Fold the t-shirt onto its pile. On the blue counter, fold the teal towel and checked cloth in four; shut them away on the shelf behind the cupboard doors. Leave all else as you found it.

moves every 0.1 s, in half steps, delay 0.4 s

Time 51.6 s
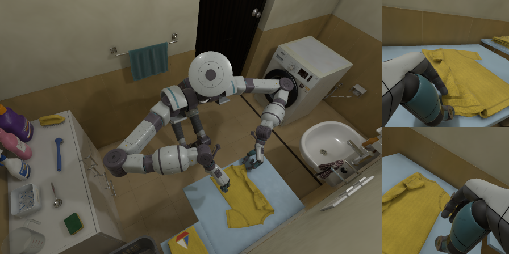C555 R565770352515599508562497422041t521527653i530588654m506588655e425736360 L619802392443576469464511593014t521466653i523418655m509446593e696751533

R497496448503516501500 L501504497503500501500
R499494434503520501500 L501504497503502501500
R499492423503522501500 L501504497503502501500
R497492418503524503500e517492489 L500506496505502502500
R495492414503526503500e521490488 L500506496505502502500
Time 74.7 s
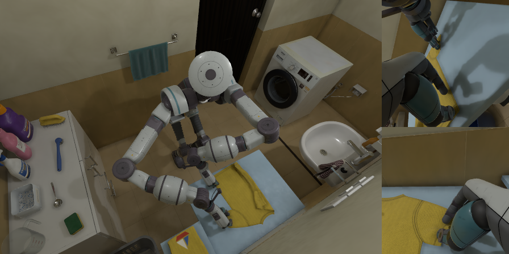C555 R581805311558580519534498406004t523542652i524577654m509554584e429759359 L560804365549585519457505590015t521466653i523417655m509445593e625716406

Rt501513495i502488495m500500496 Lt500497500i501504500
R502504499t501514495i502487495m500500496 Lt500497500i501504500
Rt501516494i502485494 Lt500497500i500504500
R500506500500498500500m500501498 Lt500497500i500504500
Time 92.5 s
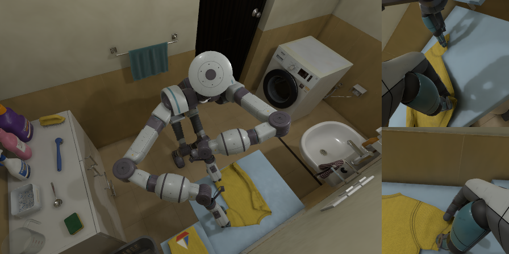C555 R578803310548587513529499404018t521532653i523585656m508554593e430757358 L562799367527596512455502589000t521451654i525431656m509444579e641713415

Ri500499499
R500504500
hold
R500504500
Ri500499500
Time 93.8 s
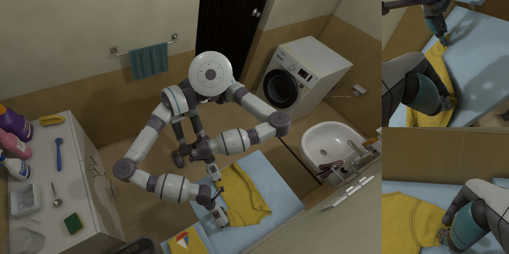C555 R577804310548587513529499404000t522544650i525572652m508553589e430758358 L562799367527596512455502589000t521451654i525431656m509444579e641713415

Rt499494501
Rt499500500i500499500
R500504500t499505500i500496500
Ri500495500
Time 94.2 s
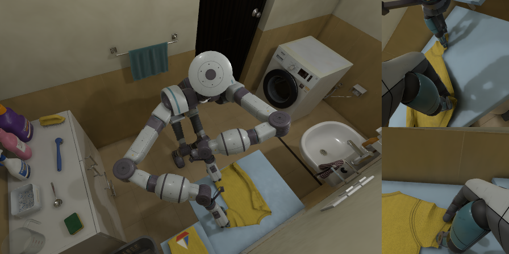C555 R577804310548587513529499404013t522535653i523583655m508554591e430758358 L562799367527596511455502589000t521451654i525431656m509444579e641712415

Rt499505500i500495500
Rt499505500i501495500
Ri501495500
R500506500t499505500i501495500
Rt498505500i500495500
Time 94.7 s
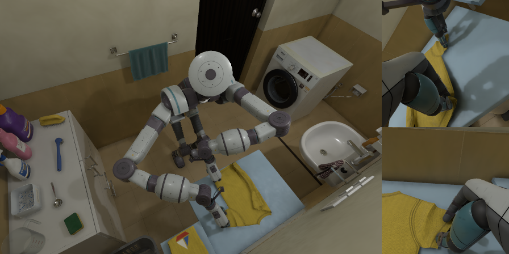C555 R577804310548587513529499404011t522536653i523580655m508554593e430758358 L562799367527596511455502589000t521451654i525431656m509444579e641713415

Rt498505500i500495500
R501504497t498506499i500495500
Rt498506499i500495500
R501506497t499506499i501495500
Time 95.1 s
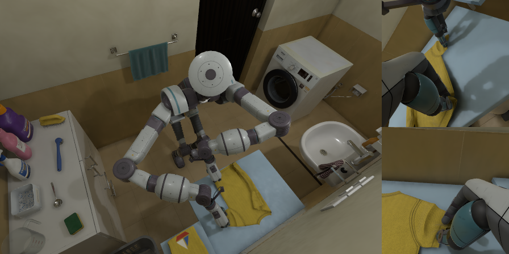C555 R577804310548587513529499404005t523540654i524575655m508555593e430758358 L562799367527596511455502589000t521451654i525431656m509444579e641713415

Ri501494500
Rt499504500i501494499
R500504500t498505500i501493498
Rt499504499
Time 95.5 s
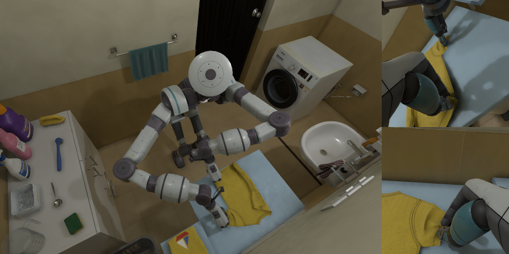C555 R577804310548587513529499404000t523545653i524569655m508555593e431758358 L562799367527596511455502589000t521451654i525431656m509444579e641713415

R500506500t500514495i503484494m500500497
Rt501524490i505474489m500499496
Rt502529488i506469486
Rm500500496
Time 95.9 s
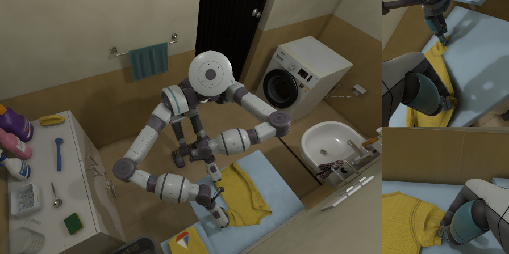C555 R577804310548587513529499404000t523547654i525567656m508555593e431758358 L562799367527596511455502589000t521451654i525431656m509444579e641713415

Rm500500496
Rm500500496
Rm500500496
Rm500500496
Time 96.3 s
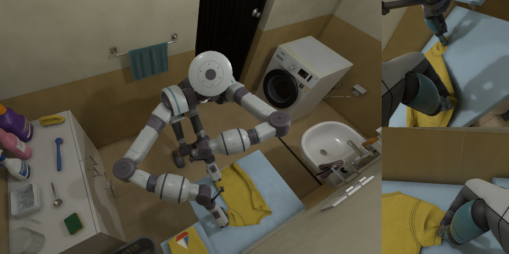C555 R577804310548587513529499404000t523548654i525566655m508554589e430758358 L562799367527596511455502589000t521451654i525431656m509444579e641713415

Rm500500496
R500504500m500500496
Rm500501497
hold
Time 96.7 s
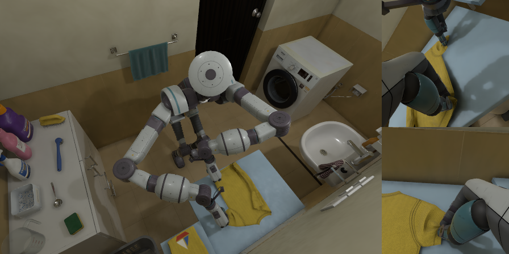C555 R577804310548587513529499404000t523547654i525565655m508554585e430758358 L562799367527596511455502589000t521451654i525431656m509444579e641713415

R500506500m500502499
hold
hold
R503498501497500503500 L502498499497500503500
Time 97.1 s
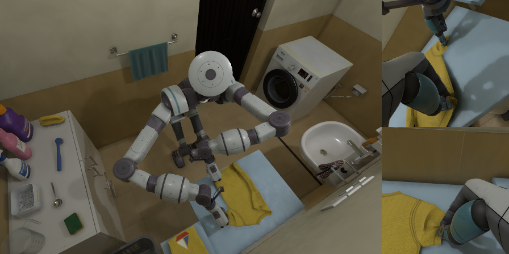C555 R577804310548587513529499404000t523547654i525565655m508555579e430758358 L562799367527596511455502589000t521451654i525431656m509444579e641713415

R505488502497500508500 L503494501497500508500
R510476505494500513500t501526490i505473489 L506490504494500513500
R514466508491500516500t500519493i503480492m500500499 L508488505493500515500
R516460509491500521500t500515495i503484494 L509488507490500519500
R516460509491500523500t500516495 L511488507491500521500
R521460511491500523500t503516495e548470475 L512488508491500521500
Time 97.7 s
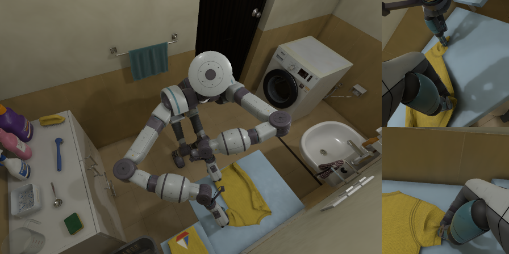C555 R578804310546588512529498404000t523547654i525565655m508556579e431757358 L562799367525596510455502589000t521451654i525431656m509444579e642713416

R525462514491500523500t506513496e548466475 L514488508491498521500
R527462515491500523500t508515496i501484494m500500501 L514488510489500521500
R527464515491500523500t509514496i502486494 L514488510489500521500e554514546
R532466516491500523500t509515496i502484494 L517490511491500521500t502483494i503519494
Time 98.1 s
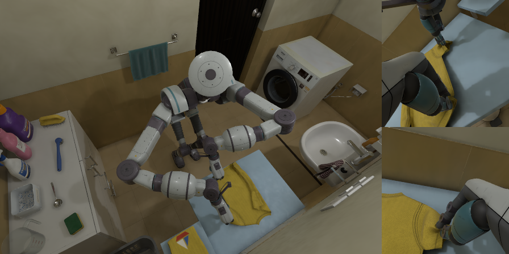C555 R580797312534594507529496404000t516550652i530561654m508556578e438754354 L563796368513599504455502589000t521451654i525431656m509444579e651715422

R532470518490500523500t510518494i503481492 L517492511491500521500t501484494i502517494
R535478519491500523500t509515496i502484494 L519496512491500521500t501483494i502519494
R537474518491500523500t509514496i502486494 L519494510489500521500t501484494i502517494
R538476520491500523500t508513497i498490496 L519494510489500521500t502484495
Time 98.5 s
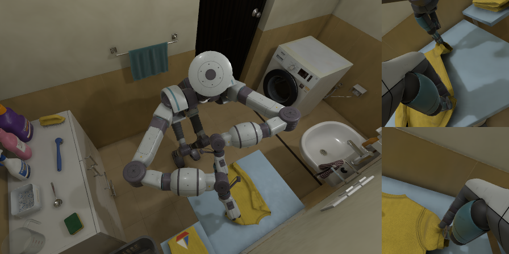C555 R584789314520598500530494405000t513550652i525563655m508556578e449747349 L565794369498600496454502589000t521451654i525431656m509444579e662718430

R538478522490500523500t508514496i499489495 L519496512489500521500
R540484521489500521500t509513497i500490496 L520498514491498521500e549528561
R542486520491500521500t510514496i502488495e578470492 L520498514491500521500e542528561
R541490523491500523500t510512497i501489496e580468496 L520500514491500523500e542534565
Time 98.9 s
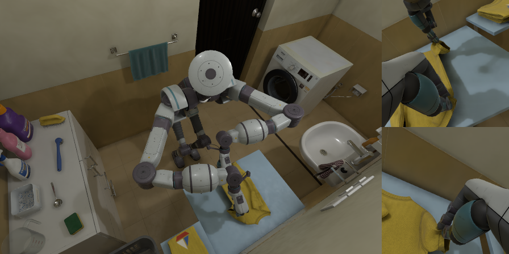C555 R591784318504600494531493405000t515550652i529559653m508556579e463742345 L568792371484598489454502589000t521451654i524432656m509444579e672723441

R541488523491500523500t509513496i500487495e581470499 L521500511490500523500t502483494i503519494e538538567
R541496523491500523500e580476502 L522502513489500521500
R541502523491500523500i501488495 L520506514489500521500
R541502523490500523500t510513497 L521506511489500521500t502483495i503516495
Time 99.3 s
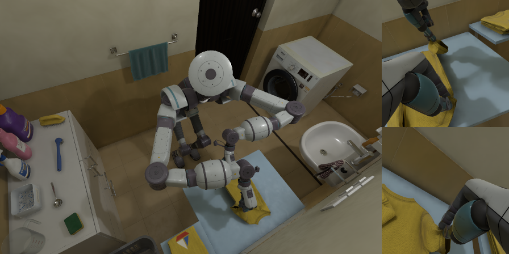C555 R598781322489599487532491406000t513551652i528560654m508556579e479737343 L572791373470594482453502588000t521451654i524431656m509444579e681730453

R543506522490500523500 L520510514491500521500t502481494i503518494
R541508523491500521500e583468516 L520510514491500521500t502478493i503521493
R539512519491500521500e578450520 L519510512489498521500t502480493i503519493
R537512518491500521500t510515496i502488495e578444524 L519510510489498521500t502481494i503518494
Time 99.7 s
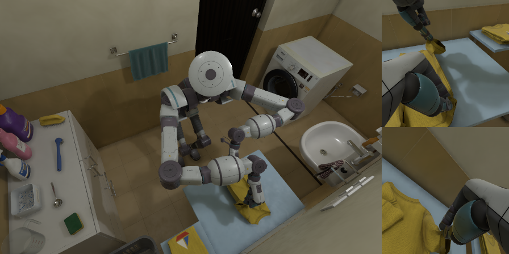C555 R606779327474595480534490406000t512550652i526560654m508556579e495732344 L576791376457587475453502588000t521452654i524432656m509444579e689737466

R536518521491500523500t511513497i502490496e580468525 L517514511489500521500
R535518519491500521500t511516496i503487495 L519514510489500521500
R532524518491500521500t510515496i502489495m500500499 L517518511489500521500
R531524514491498521500t510513497i501489496 L515516507489500521500t502482494i503517494
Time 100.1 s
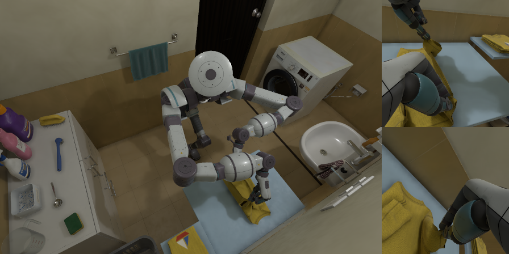C555 R613781331460588474535489407000t512550652i526559653m508556579e512725347 L579793378445578469452501588000t521452654i524432656m509444579e693746480

R527528515491498523500i498490496 L513518506490500523500t502479493i503520493
R527530515491500523500 L514518508490500523500t502477492i504523492e498536552
R526532513489500521500m500500501 L514520508489498521500t502480494i504521493
R523530510489500521500 L511518507489498521500t502481494i503519494
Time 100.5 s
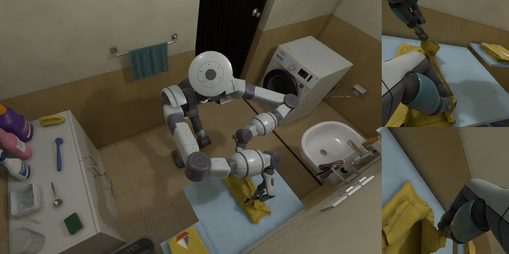C555 R620785335447579469537488408000t514551652i530559654m508556579e527722352 L583795380435566463452501588000t521452654i524432656m509444579e696754494

R516532509491500521500e556514528 L508520505491500521500t502479493i503520493
R514534508493500520500e549514527 L506518504490500519500t502476491i503523491
R511532507492500518500e543518524 L505518502490500519500t502479493i503520493
R510526505493500515500e536512523 L503516503493500515500t502476492i504523492
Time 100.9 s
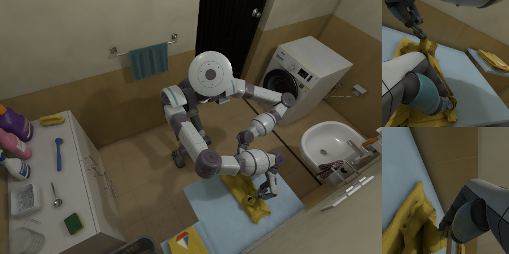C555 R625790337436567463539488409000t511551652i526560654m508556578e541724357 L585798381426553459452501588000t521452655i525432656m509444579e696762505

R508518503495498510500e527512515 L503512503495500510500t502477492i504521492
R503508503498498505500e514506508 L503506501496498506500t502480494i503518494m500500499
Lt502482494i503518494
hold
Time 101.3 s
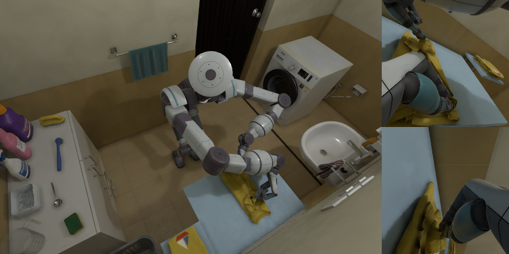C555 R627797339427555460541488409000t511551652i526560654m508556579e551728363 L586801382419539456452500588000t521452655i525433656m509444579e694772513

hold
Li502518494m500500501
Rt511511497i502491496 Lt501484494i501516494
R503498501t511501499i500502500m500499505 L503498501t500494497i499506498m500501506
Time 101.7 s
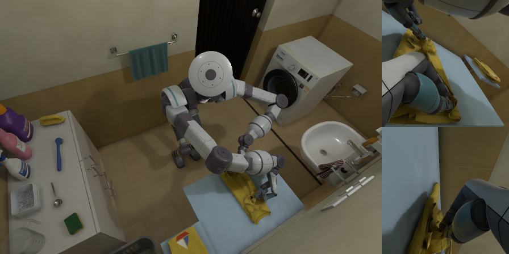C555 R628799339424550458542488410000t511551652i526560654m508556579e554729365 L587803382418534454451500587000t521451655i525431656m509444578e692776516

R504498500500502500500t510488501i497517502m500500507 L503498503t500509499i498491500m500502510
R505498502t510481501i496523501m500499511 L505498502t501516499i498485499m500499510
R505498502t510481502i496524501m500500508 L505498502t501517499i498480499m500500508
Rt503489501i499513500m500500504 L507498502502502499500t500511500i499489499m500500506
R503498501t500496500i499504500m500500502 L506498504t500504500i500497500
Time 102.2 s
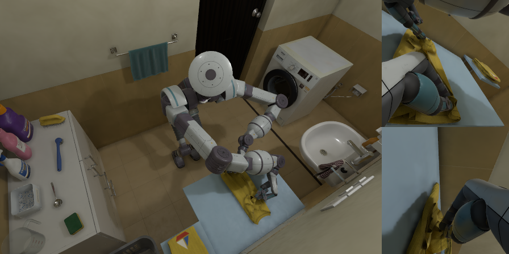C555 R628799339425550458542488410000t512552652i526560654m508556580e554729365 L587803382418534454451500587000t521451654i524431656m509444579e692776516

R505498502501500502500t499500500i500499500m500500502 L506498504i500502500
L505498502t500499500
Rm500499502
hold
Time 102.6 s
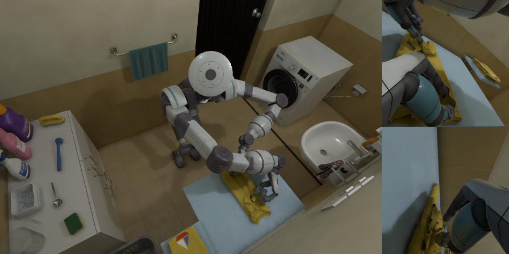C555 R629799340424550459541488410017t522532653i523584655m508555590e555729366 L588802382418534455452500588017t521467653i523415655m509445591e693775517

hold
hold
R501488502502500495500 L506490504501500497500
R503474501507498489500 L514478508503500492500
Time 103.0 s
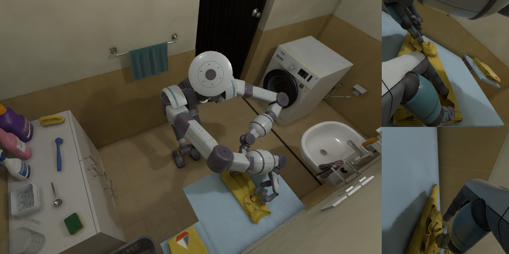C555 R630798340424550459541488410017t521532653i523583655m508555592e556729366 L589802383418535455452500588016t521468653i523416655m509446593e693774518

R503456501511498483500e471462485 L523464510507500485500
R501448502514496480500e467440487 L530458510509500479500
R498444501517496478500e456430485 L535454513508502476500
R492448497521494475500e441446473 L538458511507504474500
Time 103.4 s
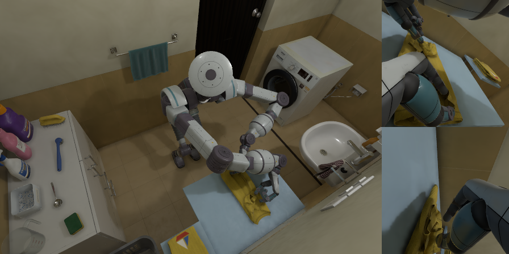C555 R630797340425552459541488410016t521532653i523583655m509554593e555729366 L590801383418536455452500588016t521467653i523416655m509446593e694773518

R483452489521492475500 L540458509505508474500
R472464483521490475500 L538466505505510474500
R462470478521488477500 L537468503503510473500
R457474476519488478500 L537470503503510473500e500438511
